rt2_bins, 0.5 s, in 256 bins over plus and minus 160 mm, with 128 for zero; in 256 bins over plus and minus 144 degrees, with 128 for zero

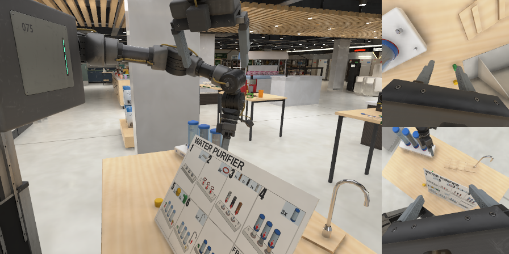R 531 -119 487, 21 46 -86, 91 -42 0, 110. L 609 257 143, -18 -21 -96, -6 -97 22, 53. Base. Camera 487 -605 480, -1 97 -26, 100 0 0

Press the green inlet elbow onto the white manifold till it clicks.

0 128 128 128 128 128 128 0 65 69 84 135 142 164 155 128 128 128
